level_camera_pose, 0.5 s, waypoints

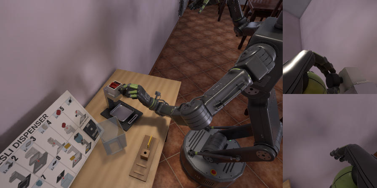R 363 327 1191, -75 63 -21, -32 -6 95, 96, tips 15 -12 123, 21 106 124, 4 106 125, -13 107 122, -28 104 102. L -94 551 603, -99 4 13, 4 100 1, 26, tips 16 -24 124, 24 -65 126, 6 -65 125, -10 -43 56, -22 -42 51. Base. Camera 762, -1 69 73, 100 1 0
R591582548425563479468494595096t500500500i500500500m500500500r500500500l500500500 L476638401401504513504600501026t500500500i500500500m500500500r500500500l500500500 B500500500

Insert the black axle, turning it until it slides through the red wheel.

L476638401401499514498600493011t503474491i498516495m499511495r500501500
